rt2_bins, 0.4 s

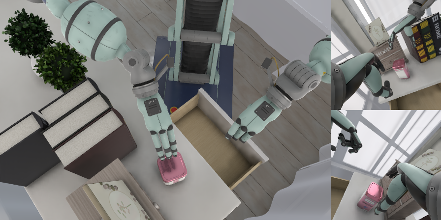R 632 -84 393, 29 14 -95, 86 40 32, 96, tips 15 -10 123, 21 104 125, 4 104 125, -13 105 122. L 596 98 384, 20 -29 -94, -74 58 -34, 19, tips 17 -23 106, 17 -71 108, 6 -44 74, -10 -40 66. Camera 825 -50 1113, -35 -6 -94, -11 99 -2

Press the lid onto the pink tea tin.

0 127 127 129 127 126 129 0 128 128 128 128 128 128 128 128 128 128 128 128 128 128 128 128 128 128 205 128 128 128 128 128 128 128 128 128 128 128 128
